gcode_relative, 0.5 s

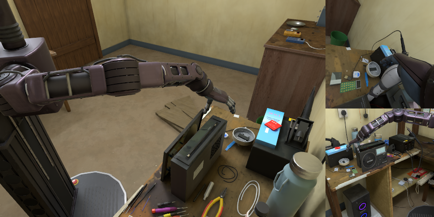R 700 -94 932, 10 -1 -100, 99 -13 10, 81, tips 12 -10 103, 18 89 104, 4 89 105, -11 90 102, -24 88 85. Camera 407 -686 1422, 10 79 -60, 99 -16 -4

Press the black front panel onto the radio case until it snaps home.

G91 G1 X-4.3 Y3.9 Z0.3
